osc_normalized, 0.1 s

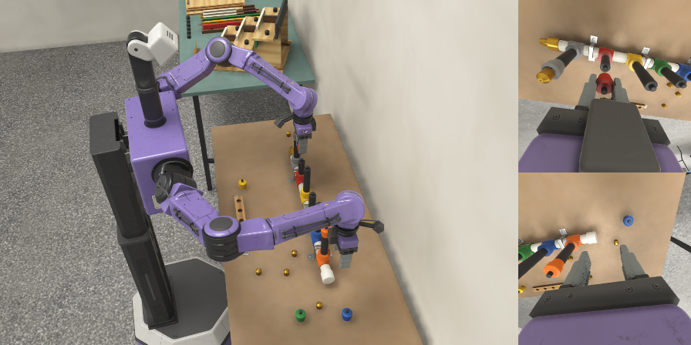R 495 -497 1013, -1 1 -100, -13 -99 -1, 54. L 538 -6 1014, -1 0 -100, -13 -99 0, 30. Base. Camera 93 -1251 2146, 16 71 -69, 97 -26 -4

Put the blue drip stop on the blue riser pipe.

[0.007, -0.103, -0.092, 0.000, 0.000, 0.000, -0.16, 0.001, 0.004, -0.015, 0.000, 0.000, 0.000, 0.56, 0.000, 0.000, 0.000]
